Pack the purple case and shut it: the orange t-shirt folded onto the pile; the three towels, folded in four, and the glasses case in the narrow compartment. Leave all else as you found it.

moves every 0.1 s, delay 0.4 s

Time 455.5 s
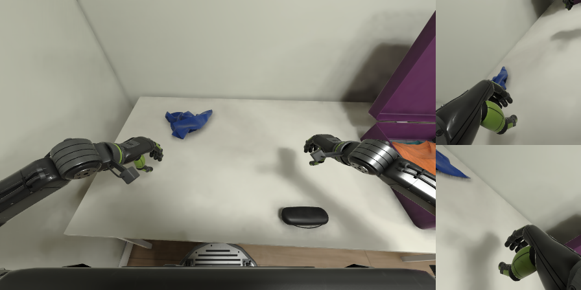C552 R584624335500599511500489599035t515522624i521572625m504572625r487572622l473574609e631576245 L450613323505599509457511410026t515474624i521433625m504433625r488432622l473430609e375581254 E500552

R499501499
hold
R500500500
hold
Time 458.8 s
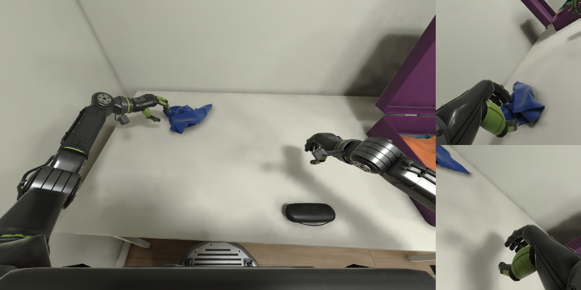C552 R584623334500599511500489599035t515522624i521572625m504572625r487572622l473574609e632576244 L440621390532591527430542442042t515481624i521425625m504425625r488424622l473423609e404593291 E500552

L499499498
hold
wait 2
L500502500501500498500t500497500i500501500r500503500l500503500
L500505500503500497500t501489499i500505500m500502500
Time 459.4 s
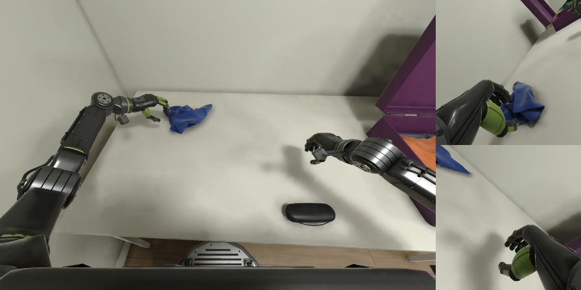C552 R584623335500599511500489599035t515522624i521572625m504572625r487572622l473574609e632576244 L440621390533591527430542442042t515481624i521425625m504425625r488424622l473423609e404592291 E500552

L501508501505499495500t500495500i500502500m500501500l500502500
L502509502506499493500t501489498i500506499m500504499
L502512502506499492500t500504500i500500501m500502500
L503513503506499492500i500499500
L504513504506499493500t499507501
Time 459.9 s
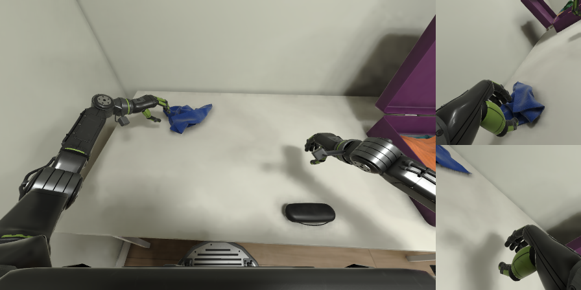C552 R584623335500599511500489599035t515522624i521572625m504572625r487572622l473574609e631576244 L440623390535589528431545443037t515478624i521426625m504425625r488426622l472425609e405594291 E500552

L505512505506499494500
L506512505505499495500
L507511505504499495500
L508507506503499497500
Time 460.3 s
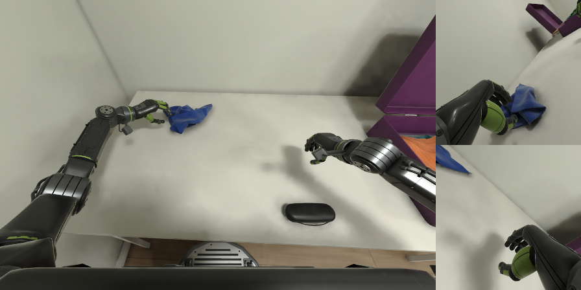C552 R584623335500599511500489599035t515522624i521572625m504572625r487572622l473574609e632576244 L441627392543582536437557446032t516475624i521428626m504428625r488427622l472425609e409599290 E500552

L509503507502499499500
L509500508
L508500507
L507499506
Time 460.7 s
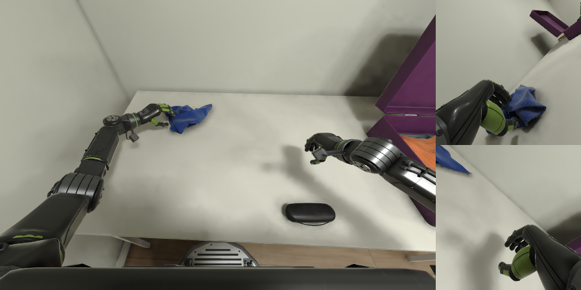C552 R584623335500599511500489599035t515522624i521572625m504572625r487572622l473574609e631576244 L444633395550576543443565450036t515478624i521428625m504428625r488427622l472425609e415601292 E500552

L505499504
hold
hold
L500499499
